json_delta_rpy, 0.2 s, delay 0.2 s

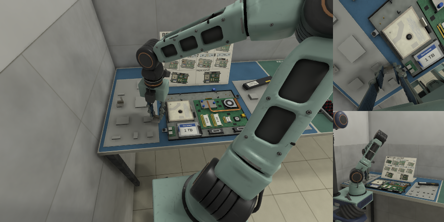R 362 134 911, -1 1 -100, -40 -92 0, 30. Base. Head -6 52. Camera -5 127 1399, 61 -6 -79, -10 -99 0

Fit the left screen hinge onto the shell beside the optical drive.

{"arm": {"position": {"x": 38.9, "y": -20.1, "z": 1.7}, "rotation": {"roll": 0.0, "pitch": 0.0, "yaw": 6.2}, "grip": 0.16}}
